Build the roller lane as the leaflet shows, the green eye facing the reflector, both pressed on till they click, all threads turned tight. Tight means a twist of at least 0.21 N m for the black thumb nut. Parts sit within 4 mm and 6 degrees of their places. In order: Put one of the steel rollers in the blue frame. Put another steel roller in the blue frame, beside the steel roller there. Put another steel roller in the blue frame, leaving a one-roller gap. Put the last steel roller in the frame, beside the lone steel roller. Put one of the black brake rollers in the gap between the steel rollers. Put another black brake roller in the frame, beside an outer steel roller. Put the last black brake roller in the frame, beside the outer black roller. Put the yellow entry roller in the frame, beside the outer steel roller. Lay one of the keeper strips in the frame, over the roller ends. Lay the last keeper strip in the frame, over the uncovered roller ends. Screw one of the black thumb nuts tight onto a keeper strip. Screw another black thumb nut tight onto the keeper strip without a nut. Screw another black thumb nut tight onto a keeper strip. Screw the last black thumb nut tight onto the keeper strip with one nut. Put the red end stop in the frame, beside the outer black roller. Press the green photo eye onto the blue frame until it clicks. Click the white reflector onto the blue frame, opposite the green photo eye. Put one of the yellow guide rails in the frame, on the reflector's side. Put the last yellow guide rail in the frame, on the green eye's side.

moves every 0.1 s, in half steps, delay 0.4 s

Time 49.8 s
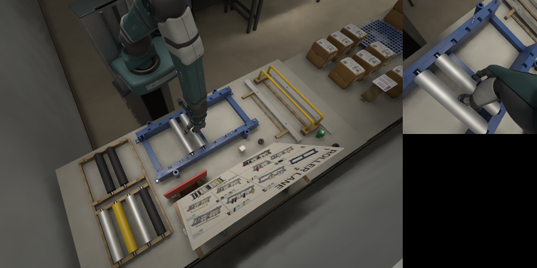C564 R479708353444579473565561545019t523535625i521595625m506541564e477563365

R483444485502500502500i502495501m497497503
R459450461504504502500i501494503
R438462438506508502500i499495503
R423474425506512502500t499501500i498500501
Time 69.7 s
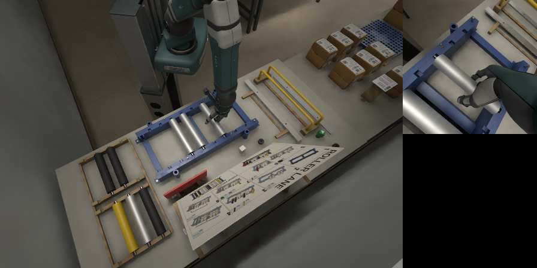C564 R504708367442579479565560546022t522531626i521596626m505541565e505564381

R509480509500496500500i503506497m502501497
R507466507500496500500i504505497m500501500
R505454503i503499499m499501502
R502450501t499502499i500496501
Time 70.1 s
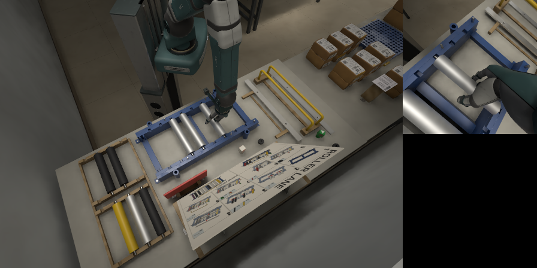C564 R504707367442579479565560546021t522531626i520596626m505539563e505564382

R500458500t499503499i498496502
R500476500t499504499
Ri498498501m500500501
Rt499502500
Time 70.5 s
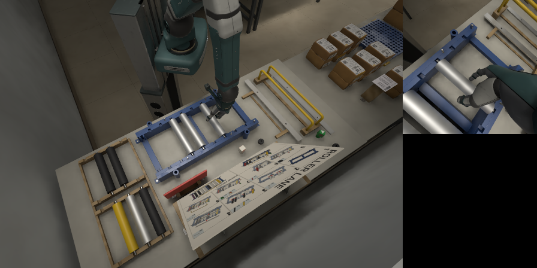C564 R506700368443579478564560548024t522531626i524600623m506540563e502557389

hold
Rt499501500
hold
R502500501
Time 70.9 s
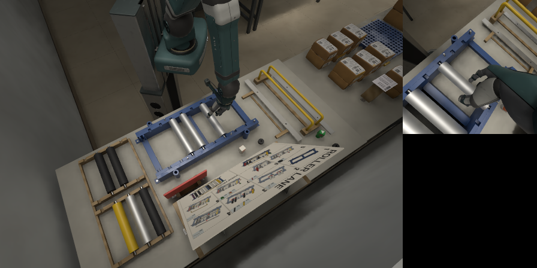C564 R506695368443579478564560548018t521535625i521596625m505540564e501555391

hold
hold
hold
hold
hold
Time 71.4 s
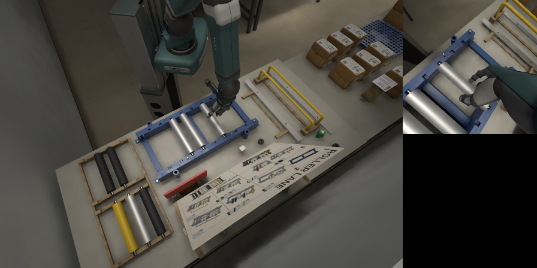C564 R506695368443579478564560548017t520536625i521596625m505540564e501556391

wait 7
R490498486497514500500
R481494472497530500500
R470490455494546501500
R465488446494556501500
R461488441493562500500
R460488438492564501500
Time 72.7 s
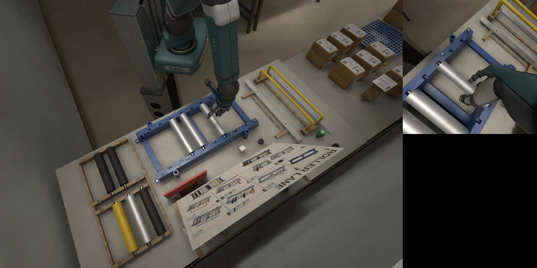C564 R504695366441579483569561540017t520536625i521596625m505540564e499556390

R460488438493562500500
R459488437493562500500
R457490436493562500500
R454492433493562500500
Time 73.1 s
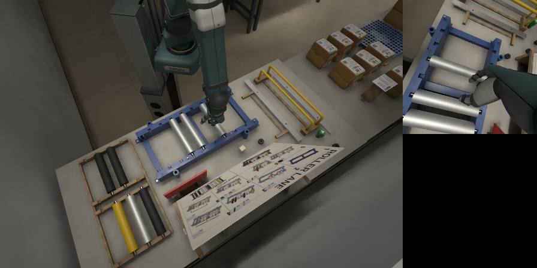C564 R496693354438578506578562505017t520536625i521596625m505540564e491556385

R451492434493562500500
R451494434493562500500
R449496433491564499500
R449496430491562499500
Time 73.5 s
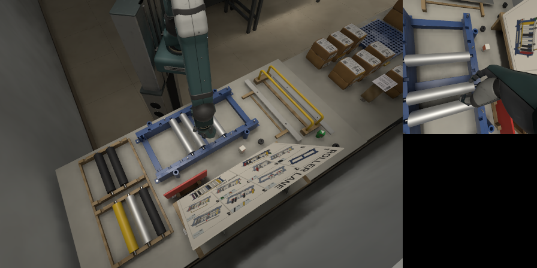C564 R487690342445578529571562467017t520536625i521596625m505540564e484558381

R446496431491562499500
R446498431491562499500
R444502429491562499500
R443504428491562499500
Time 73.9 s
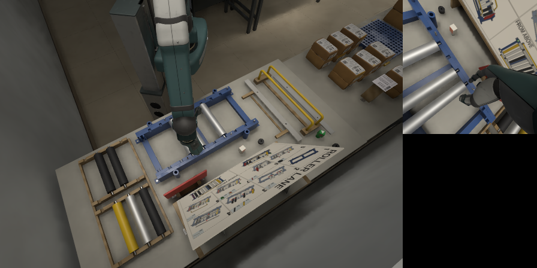C564 R477689328463581546549559436017t520536625i521596625m505540564e476561376

R440504429491562496500
R440506429491562496500
R440508429491562496500
R440510429489562495500
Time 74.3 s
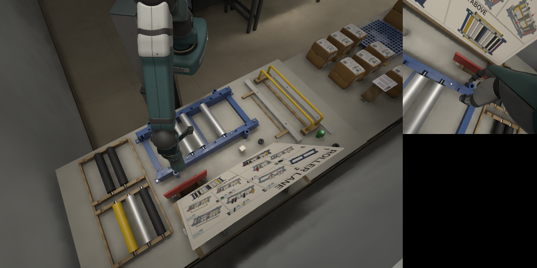C564 R466690314488584553516555418017t520536625i521596625m505540564e469567370

R438512428489562495500
R438516428489562495500
R438518425487562494500
R438520425487562494500
